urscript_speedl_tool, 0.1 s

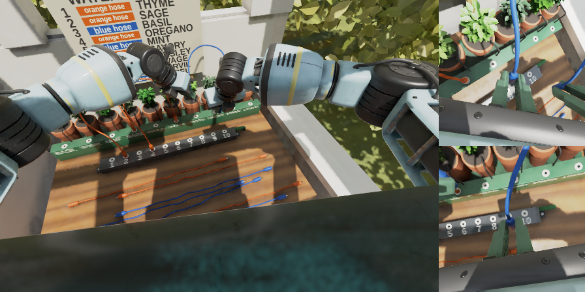R 1 433 486, -14 89 42, 94 -2 35, 13. L -103 414 533, 38 83 40, 88 -20 -44, 12. Base. Camera 621, 0 80 60, 100 0 0

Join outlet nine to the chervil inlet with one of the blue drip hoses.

speedl(in_tool([-0.086, -0.029, 0.213, -0.03, 0.75, 0.11]), a=5) # right
rq_move(255) # right
speedl(in_tool([-0.041, -0.060, 0.215, 0.36, 0.48, 0.29]), a=5) # left
rq_move(255) # left
set_base([0.000, 0.000, 0.00])
